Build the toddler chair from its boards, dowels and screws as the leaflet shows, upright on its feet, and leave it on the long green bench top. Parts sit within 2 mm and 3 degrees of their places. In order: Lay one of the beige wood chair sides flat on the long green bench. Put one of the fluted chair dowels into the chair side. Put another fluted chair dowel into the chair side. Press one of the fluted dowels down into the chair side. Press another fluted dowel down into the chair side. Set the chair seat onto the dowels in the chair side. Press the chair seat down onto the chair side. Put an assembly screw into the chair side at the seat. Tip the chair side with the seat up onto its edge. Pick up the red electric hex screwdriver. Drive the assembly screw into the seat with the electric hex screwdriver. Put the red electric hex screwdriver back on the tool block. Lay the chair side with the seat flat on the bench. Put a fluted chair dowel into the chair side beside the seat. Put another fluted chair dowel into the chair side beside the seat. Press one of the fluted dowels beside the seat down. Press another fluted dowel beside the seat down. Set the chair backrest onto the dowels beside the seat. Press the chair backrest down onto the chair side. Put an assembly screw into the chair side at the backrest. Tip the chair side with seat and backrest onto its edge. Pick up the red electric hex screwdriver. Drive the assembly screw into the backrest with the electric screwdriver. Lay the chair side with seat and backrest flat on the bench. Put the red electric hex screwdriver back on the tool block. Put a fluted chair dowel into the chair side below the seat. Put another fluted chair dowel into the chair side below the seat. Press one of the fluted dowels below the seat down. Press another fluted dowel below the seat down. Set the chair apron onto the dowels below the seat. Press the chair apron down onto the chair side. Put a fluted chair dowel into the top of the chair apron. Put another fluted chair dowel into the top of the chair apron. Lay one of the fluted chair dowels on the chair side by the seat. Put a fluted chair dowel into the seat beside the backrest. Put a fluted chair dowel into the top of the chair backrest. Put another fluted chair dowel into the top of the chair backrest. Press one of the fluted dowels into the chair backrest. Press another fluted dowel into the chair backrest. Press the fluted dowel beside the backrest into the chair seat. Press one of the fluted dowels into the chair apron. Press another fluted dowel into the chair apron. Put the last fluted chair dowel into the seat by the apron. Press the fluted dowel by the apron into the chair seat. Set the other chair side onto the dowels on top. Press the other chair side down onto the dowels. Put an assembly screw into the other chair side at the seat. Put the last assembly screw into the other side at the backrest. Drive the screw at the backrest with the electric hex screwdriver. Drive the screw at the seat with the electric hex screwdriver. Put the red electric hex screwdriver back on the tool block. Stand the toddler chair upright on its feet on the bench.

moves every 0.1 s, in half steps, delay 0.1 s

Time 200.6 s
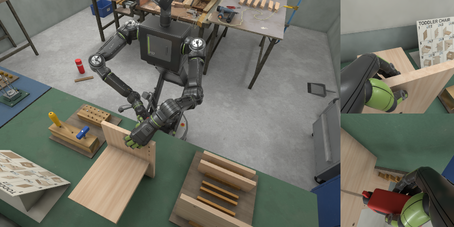C551 R477713395526459413542586473036t514517625i521568625m504569624r487570622l472569609e402677483 L466674356442579522544507590011t519466624i523440625m506440625r487441621l473442610e540677422

hold
hold
hold
hold
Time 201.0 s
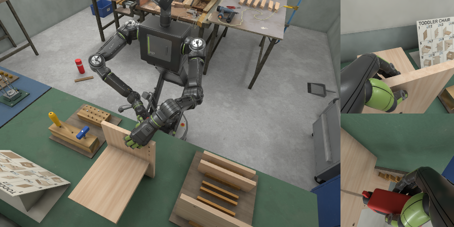C551 R477713395526459413542586473036t514517625i521568625m504569624r487570622l472569609e402677483 L466674356442579522544507590011t519466624i523440625m506440625r487441621l473442610e540677422

hold
hold
hold
hold
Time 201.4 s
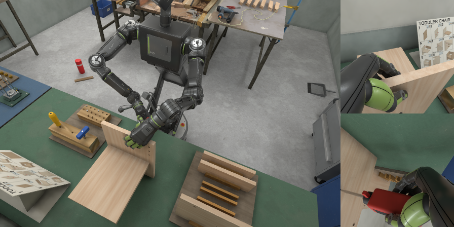C551 R477713395526459413542586473036t514517625i521568625m504569624r487570622l472569609e402677483 L466674356442579522544507590011t519466624i523440625m506440625r487441621l473442610e540677422

hold
hold
hold
hold
